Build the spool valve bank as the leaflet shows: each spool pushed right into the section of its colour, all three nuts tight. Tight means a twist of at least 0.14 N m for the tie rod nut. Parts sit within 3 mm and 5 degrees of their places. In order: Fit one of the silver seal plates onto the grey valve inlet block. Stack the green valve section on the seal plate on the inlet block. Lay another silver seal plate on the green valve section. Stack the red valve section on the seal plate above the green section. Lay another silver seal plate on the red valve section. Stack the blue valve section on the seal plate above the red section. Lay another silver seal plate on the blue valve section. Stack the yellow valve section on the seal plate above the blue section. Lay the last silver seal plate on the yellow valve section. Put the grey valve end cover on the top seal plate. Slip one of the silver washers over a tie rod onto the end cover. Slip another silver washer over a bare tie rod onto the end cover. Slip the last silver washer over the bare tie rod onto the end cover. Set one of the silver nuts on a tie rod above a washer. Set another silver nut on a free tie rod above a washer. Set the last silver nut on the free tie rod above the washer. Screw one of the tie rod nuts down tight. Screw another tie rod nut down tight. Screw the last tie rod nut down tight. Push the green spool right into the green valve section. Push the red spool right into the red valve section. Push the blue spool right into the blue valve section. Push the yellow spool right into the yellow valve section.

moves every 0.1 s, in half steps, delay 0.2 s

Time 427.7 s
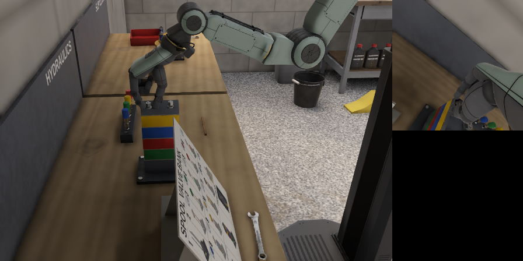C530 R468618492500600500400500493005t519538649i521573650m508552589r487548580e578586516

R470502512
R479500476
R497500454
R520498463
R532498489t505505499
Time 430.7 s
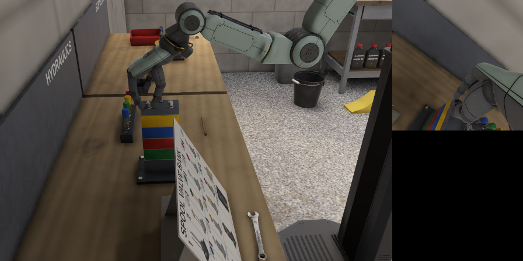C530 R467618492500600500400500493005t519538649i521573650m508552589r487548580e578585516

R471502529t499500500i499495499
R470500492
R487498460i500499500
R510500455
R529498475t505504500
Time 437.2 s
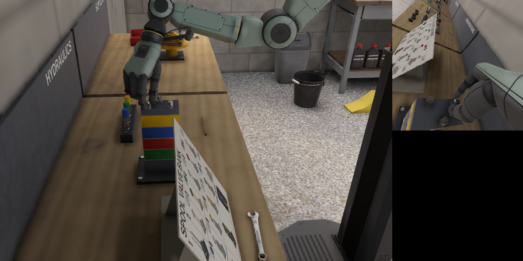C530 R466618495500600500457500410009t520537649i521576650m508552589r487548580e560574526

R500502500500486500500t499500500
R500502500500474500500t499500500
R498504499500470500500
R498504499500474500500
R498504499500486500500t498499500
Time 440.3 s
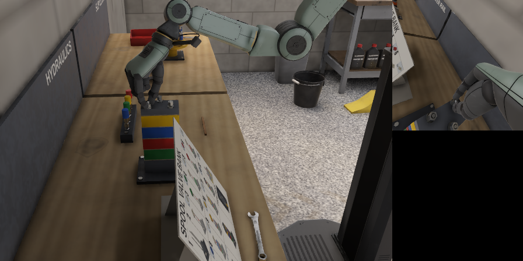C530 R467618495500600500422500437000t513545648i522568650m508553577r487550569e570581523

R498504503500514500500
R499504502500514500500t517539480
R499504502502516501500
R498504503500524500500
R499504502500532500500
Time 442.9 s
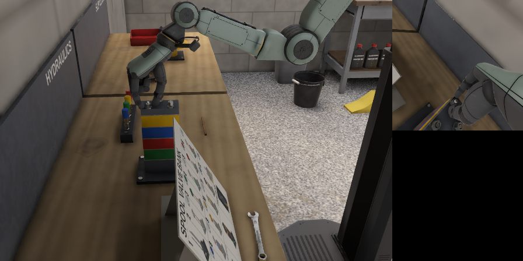C530 R467618495500600499408500460010t520535648i521577650m508552586r487548579e575584521

Rt501512497i502490497r500500496
Rt500504500i500498500m500500496r500500497
Rt500498501i499503501r500500497
R497498498i499504501m500500496r500501497
Rt501501500i500500501m500500499
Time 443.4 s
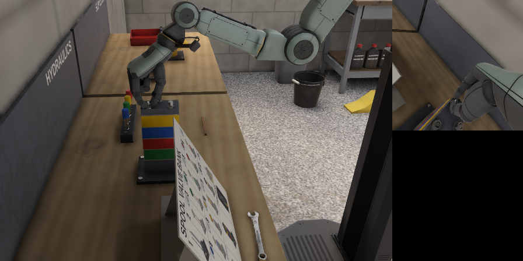C530 R467618495500600499408500460000t520542648i522571649m508553582r487549573e575584521

Rt500497501i500503501m500500504r500500503
Rt500496501m500500505r500499507
Rt500496500r500499507
Rt500497500m500500503r500500505
R500502500500490500500m500500503
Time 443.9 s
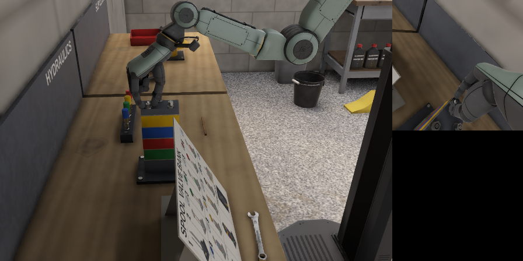C530 R466618495500600499408500460007t520538649i521575650m508553584r487548576e574584521

R501502498501474498500t500501500i499500500
R500502500501472498500m500500503
R499502502500486500500
Rt499500500m500500502
hold
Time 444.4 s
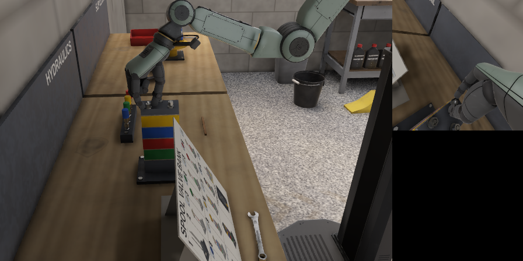C530 R466618494501600500415501448008t520537649i521576650m508552587r487549580e572582522

hold
R502504501502498501500
Rt499499500
R501504503
hold
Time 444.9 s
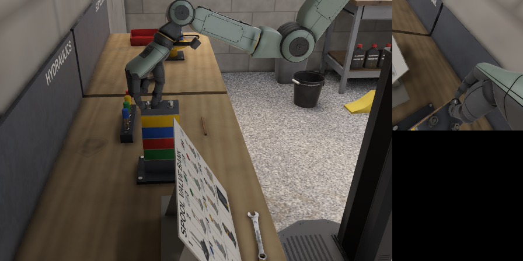C530 R466618495500600500416500446007t520538648i521576650m508552589r487549580e572582522

hold
R501504503499498502500t499500500i500498500
R501506503t499503500i500495500
hold
Rt499503501i501494500
Rt499504500i501494500
Rt499505500i500499500
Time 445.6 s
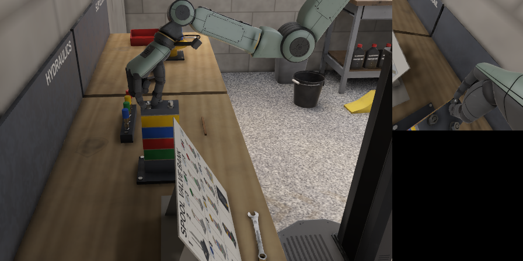C530 R467618495499600500417500445004t520539648i521572650m508552589r487549580e572583522

Rt499506499
Rt500507498i501490497
R499508502500504500500t502521492i505474490m500500497r500500497
R497506501500516500500t504533485i508461482m500500496r500500496
R500506500500528500500t505538482i507459478
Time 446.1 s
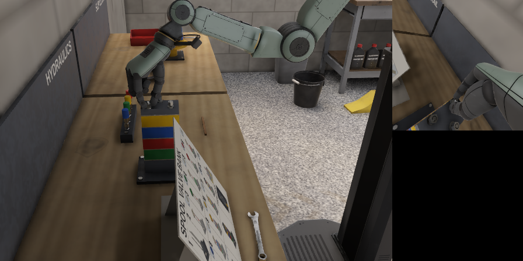C530 R467618495499600500417500445000t520543649i521571651m508552589r487549580e572583522

R503506499500534500500m500500496r500500497
R502506501500536500500i507462479m500500496r500500497
R501506503500538500500t509538481m500500496r500500497
R501506503501538498500m500500496r500500497
R500506504501536498500t512538482m500500496r500501497
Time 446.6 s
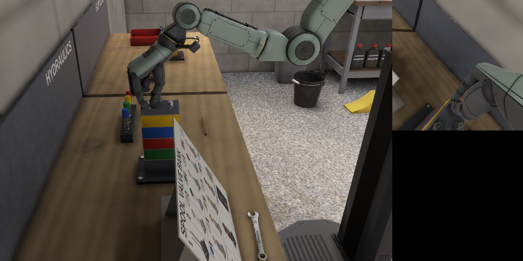C530 R467618494499600499406499467000t516543648i522567650m508553583r487549574e576585520

R499500502500492500500
Rt514538482i507464480m500501497r500501497
hold
hold
Rt513539482i507464481m500501499r499502499
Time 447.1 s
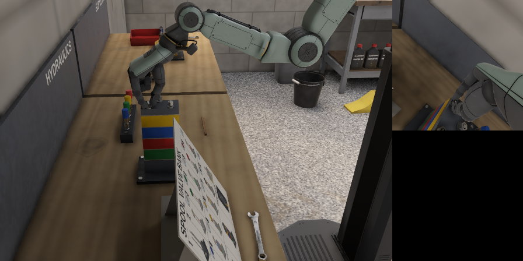C530 R466618494499600499403499478000t515543648i523566650m508553578r487550570e577585519

Rt510528489i505474488m500500499r500501499
Rt503509498i501492498m500499500r500499500
Rt500499500i501500500m500499501
Ri500501500r500499501
Rt500500499
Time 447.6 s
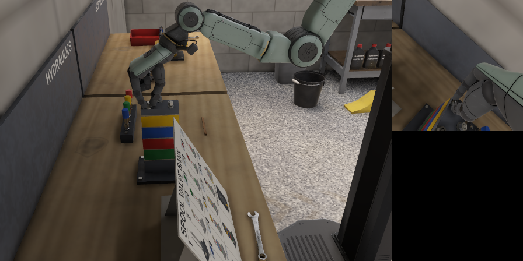C530 R466618494499600499403499477000t515542648i522567650m508554576r487551568e577585519

Rt500500499i499500499
Rt501498499i500503499
Rt502494500i499507499m500500502r500499504
Rt504495501i499508500m500500505r500499507
Rt503498501i499505500r500499507
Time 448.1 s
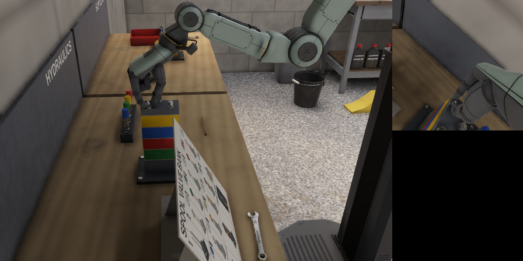C530 R466618495499600499403499478003t515540648i522570650m508553577r487550569e577585519

Rt503500501i499501501m500497506r500500506
Rt503501500m500498505r500500504
Rt503501500i500499500m500499505
hold
Rt500500501m500501502r500500501
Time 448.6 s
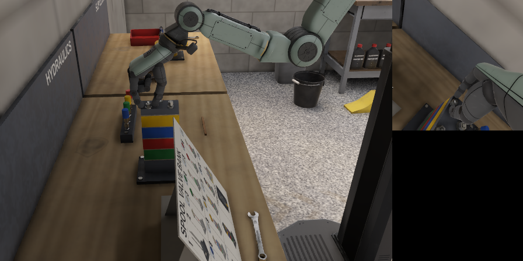C530 R466618495499600499403499478009t519536649i520577650m508551585r487548578e577585519

Rt499500500i500499500m500501502
hold
R500502500500486500500m499501502
R501502503500466500500
R500502504503456499500
R500502504503454499500
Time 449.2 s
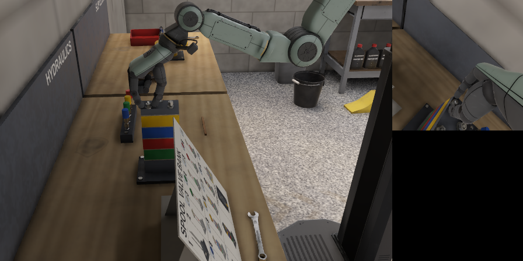C530 R466618494499600499404499473008t520537648i521576650m508552589r487548580e576585519

R499502502500466500500
R500502500498486499500
R500502500t499499501
R500502500500500500500
hold
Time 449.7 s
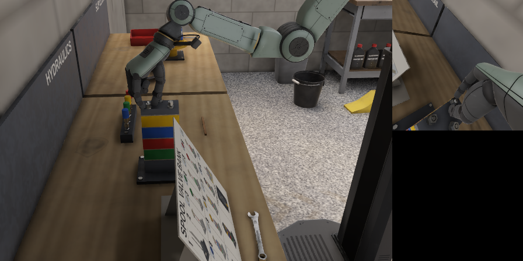C530 R467618495500600500417500444008t520537648i521576650m508553590r487548580e572582522

Rt499502500i500496500
R499504502500500500500t500506500i501495500
Ri501495500
R498506499t500506500i501495500
R498506499t500506500i500499500
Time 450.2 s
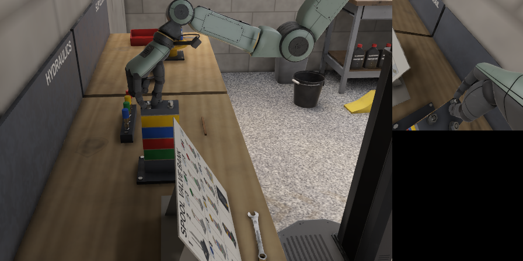C530 R467618495500600500417500444004t520540649i521572650m507553590r487548580e572582522

Rt500507499
Rt500511496i501489496m500500499r500500499
Rt502525490i504474490m501500496r500500497
Rt504537482i507462481r500500496
R498504499500510500500t505539481i508461480m500500496
R500504500500524500500m500500496r500500497
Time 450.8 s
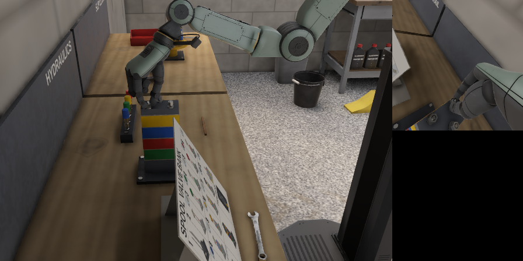C530 R467618495500600500417500444000t520544649i521570650m508553588r487549578e571582522

R500504500499534502500m500500496r500500497
R500504500501538503500m500500496r500500497
R499504502502538501500t508539481m500500496r500501497
R499504502500538500500m500500496r500501497
R498504503500538500500
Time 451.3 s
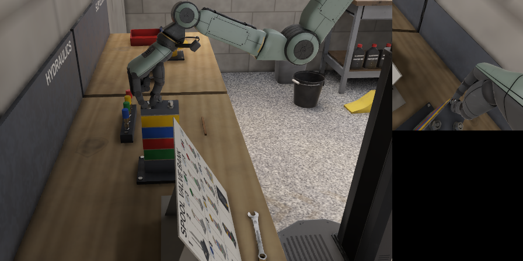C530 R467618495500600500408500460000t517544649i522569650m508553582r487549574e575584520

R498504503500538500500t512539481m500501497r500501497
R500504504502538501500
R500504504503538499500
R500504504501538498500t516539481i506465481m500500499r500502499
R501504505501538498500
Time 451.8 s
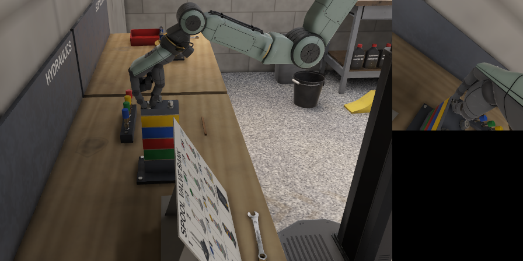C530 R467618494499600500400499497000t512545648i523567650m508554577r487550569e578585517

R501504505502538501500t519539481
R501504505502538501500
R501502505501540498500t521539481i505467482
R501502505501540498500
R503504507501538498500t522539481
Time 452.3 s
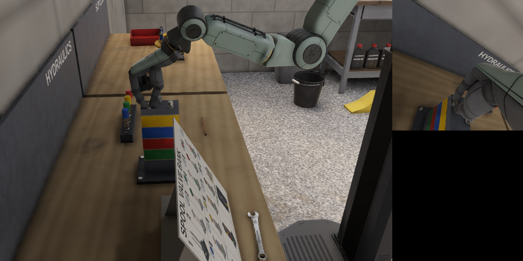C530 R466618494499600500405499531000t510545647i524566649m508554576r487552568e577584512

R504502505503538499500
R504502505503532499500t523540480
R504504505501522498500
R504502505501516498500t524540479
R504502505501516498500
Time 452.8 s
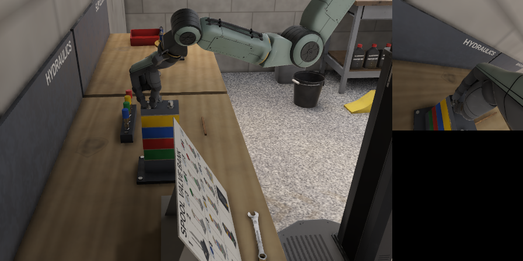C530 R466618494499600500420499560000t510545648i524566649m508554576r487552568e573581508

R504504505500516500500t525540479
R504502505500514500500
R504502505501520498500
R503504502501530498500t524541479
R503504502501532498500
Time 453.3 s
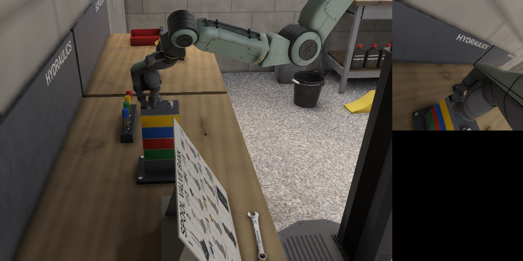C530 R466618495499600500428499570000t512544648i524567649m508554576r487552568e571579506

R503502502501524498500
R503502502500516500500
R503504502500514500500
R503504502501514498500
R503502502501516498500
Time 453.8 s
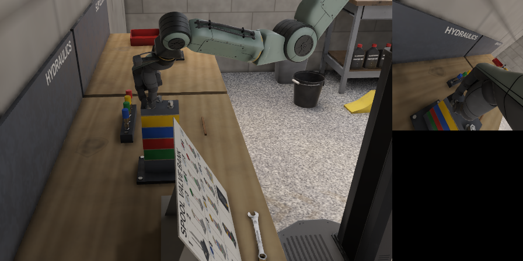C530 R466618495499600500444499583000t513544648i524567649m508554576r487552568e566576503

R503504502500522500500
R503504502500530500500
R500500500500492500500
hold
R502500501500492500500i506467483
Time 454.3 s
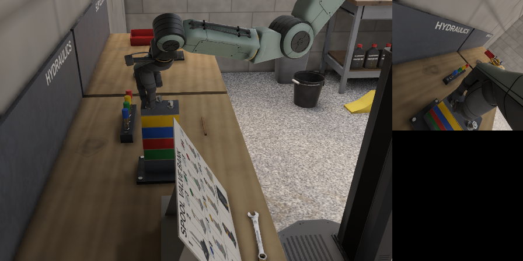C530 R466618495499600500459499591000t513544648i524567649m508554576r487552568e562572501

hold
R500500500
Rt513522492i503482493
Rt501500500i501500500
Rt500499500
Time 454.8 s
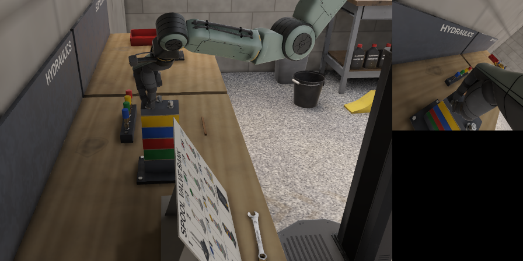C530 R466618495499600501449499586000t514544648i522568650m508554576r487552568e565574502

Ri500501500
Rt501500500
Rt501500500i499501500
Rt502496500i499505500m500500501r500500501
Rt505493500i498509500m500499506r500498505
Rt505494500i497509500m500499505r500499506
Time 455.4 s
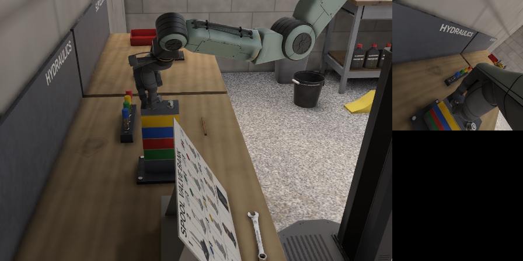C530 R466618495499600501450499587002t513541649i523570650m508554576r487552568e565574502

Rt503498500i497508500m500499508r500499506
R500488500t502501500i498506500m500500505r500499506
R500468500500498500500m500501505r500498505
R503460499500488500500i500498500m500500503r500498504
R508470498498472499500i500494500m500500503
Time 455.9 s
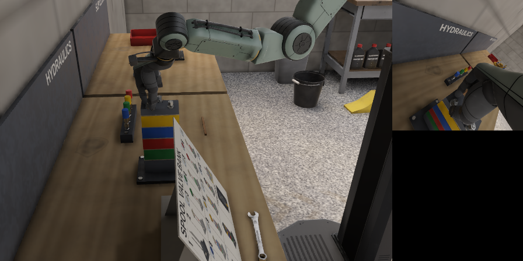C530 R467617495500600501450499587012t519535649i520581650m508552584r487550576e565574502

R518482497498456499500i501494500
R528486496500446500500m499500502
R534490497500440500500
R535496500498436499500
R536502503498436499500
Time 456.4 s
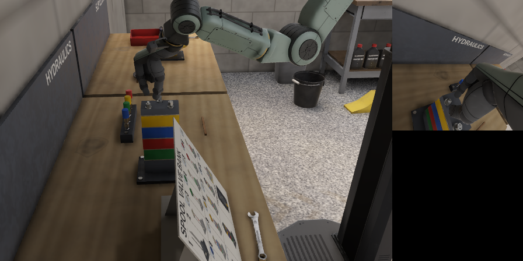C530 R470610494500600500426500567009t519536649i521576650m508553588r487548579e572580506

R535508507500438500500
R534516509500442500500
R527520509500448500500
R517526507498460499500
R507536504498478499500
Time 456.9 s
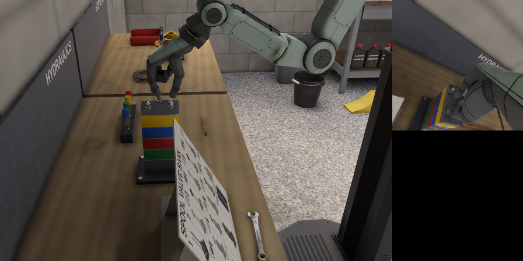C530 R480611495500600501401500514009t519536649i521576650m508552589r487548579e586589516

R502532501500492500500
R501516498
hold
hold
hold
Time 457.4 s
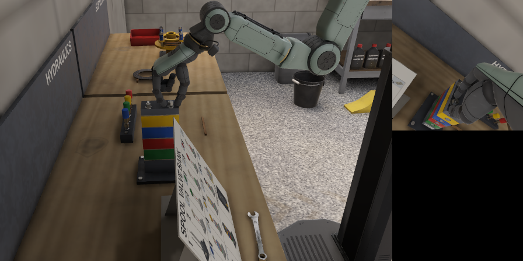C530 R482618496500600500400500493009t519536649i521576650m508552589r487548579e591591519

R489500514498498499500t500503500i500497500
R481500521t501506499i501494499r500500499
R487498495t500501500i500499500r500500501
R502498462499500502500t500504499i500497499r500501500
R520500463t503513497i501490497m500500497r500501497
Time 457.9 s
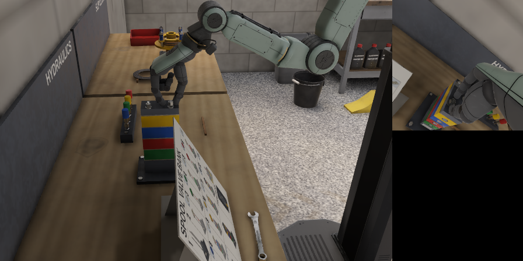C530 R481618498501600500400501493006t519538649i521573650m507552589r487548579e589591520

R531500486t506523493i503483494m501500496r500500496
R522500522t503516495i502488496r500500496
R503500546t500491503i498510504m500500503r500499503
R480502546i497512504
R462504536i497515504
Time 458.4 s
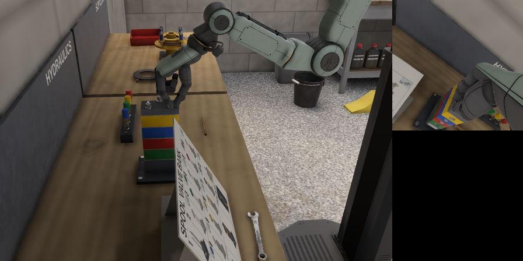C530 R485618493500600499400500492000t520549646i523563647m508553586r487549576e593592519

R467502515i496520505
R485502493i495520505
R514500476t499504499i499502500
R533500483t500507498i500495499
R525502508i501494499
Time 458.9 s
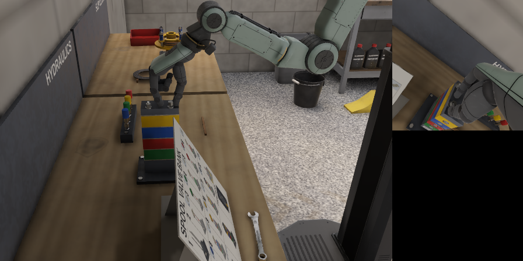C530 R480618496500600499400500493013t519534650i520579651m508553590r487548580e589591519

R504500537t500501500
R479502539i500495499
R468502516i501493498
R478498478t500499500i500497499
R498498452i500501500
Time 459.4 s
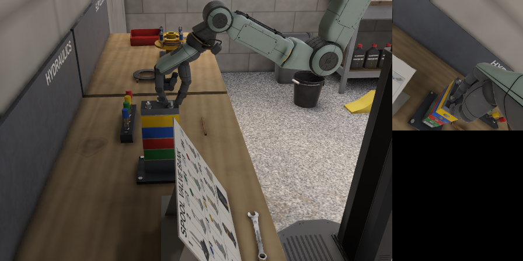C530 R483618499500600499400500493005t519540649i521575651m508553590r487548580e592592520

R521498461i500501500
R532498489t507505499i500501500
R521502527
R502502548t501501500
R479502539
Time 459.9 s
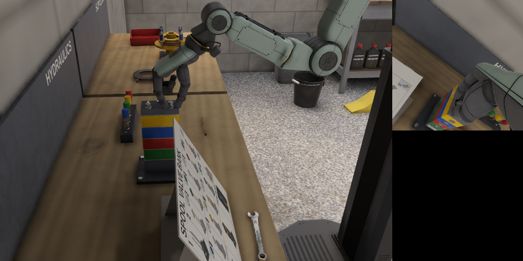C530 R484617493500600500400500493005t519538649i521573650m508553590r487548580e592592519

R471500510t499500500i500495499
R478498475t499500500
R497500454
R520500463
R532498489t505506499i500501500
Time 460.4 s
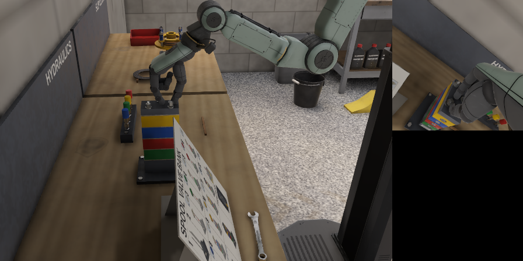C530 R480618498500600499400500493007t517537649i521573650m508553590r487548580e589591520

R522500525t502503500
R503500546t501501500
R479502539
R468502511t500499500i500494499
R478498475i500498500
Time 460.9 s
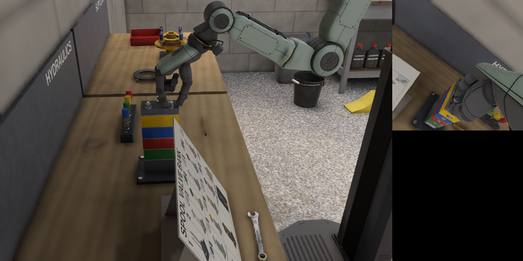C530 R484617497499600499400499492007t520540649i521578651m508553590r487548580e593592520

R498500452
R520498463t502502500
R532498489t505506499
R522502525
R503500546t500501500
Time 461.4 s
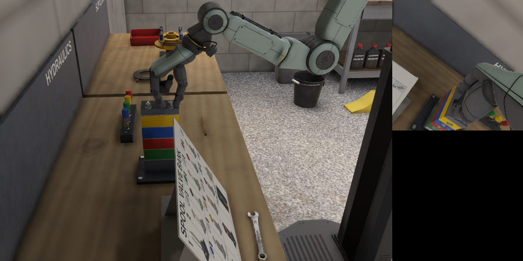C530 R482618493500600499400500493007t518537649i521573650m508553590r487548580e590591518

R481500540
R470500512i500495499
R478500475
R498500452
R520498463
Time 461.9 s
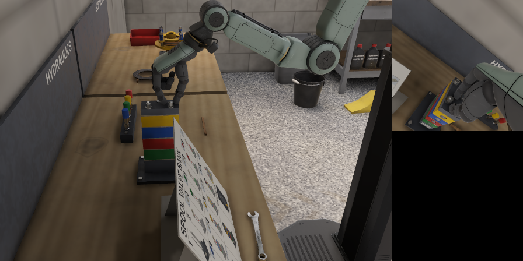C530 R481618499500600499400500493005t519539649i521573650m508553590r487548580e590591520

R532498489t506505499i500501500
R522502525t502502499
R505500547
R497500540
R501502517i500494499
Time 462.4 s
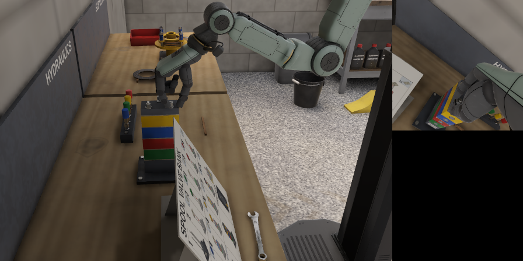C530 R485618495500600499400499492006t520539648i521575651m508553590r487548580e593592519

Ri500496499
Ri500499500
Rt499500501
hold
R489500498
